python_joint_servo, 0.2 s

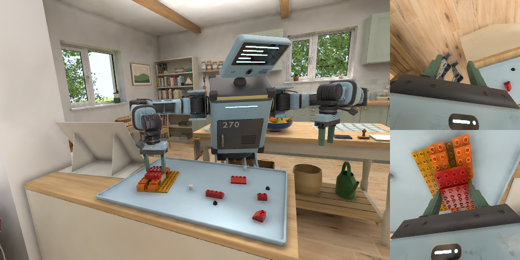R joints 126 73 -104 107 -90 83 -140, 462 -419 65, 0 0 -100, -12 -99 0, 63. L joints 123 69 -84 124 -83 98 -89, 409 320 152, 1 1 -100, 57 -82 0, 60. Torso joints 396. Base. Camera 1280 -174 407, -98 -8 -21, -7 100 -5
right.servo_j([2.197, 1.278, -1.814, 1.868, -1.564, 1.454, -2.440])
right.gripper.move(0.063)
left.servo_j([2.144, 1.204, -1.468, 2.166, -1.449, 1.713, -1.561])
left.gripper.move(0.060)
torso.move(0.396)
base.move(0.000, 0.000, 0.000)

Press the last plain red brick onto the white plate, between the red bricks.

right.servo_j([2.182, 1.276, -1.818, 1.864, -1.572, 1.438, -2.441])
right.gripper.move(0.053)
left.servo_j([2.144, 1.203, -1.468, 2.164, -1.449, 1.713, -1.561])
